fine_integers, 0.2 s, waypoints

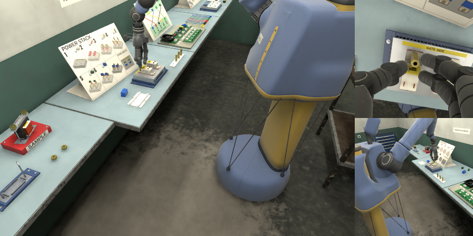R 804 -128 930, 0 0 -100, -30 -95 0, 17, tips 0 -21 176, 15 19 178, -15 19 178. Base. Camera 752 1184 1579, -10 -77 -63, -99 11 3
80372,-12830,92984,31029,-4754,-31,1684,0,-2052,17633,1517,1912,17803,-1517,1853,17786,0,0,0

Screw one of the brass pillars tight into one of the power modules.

80293,-13239,93031,31433,1808,-65,1649,0,-2062,17631,1517,1942,17801,-1517,1877,17791,4,7,-1
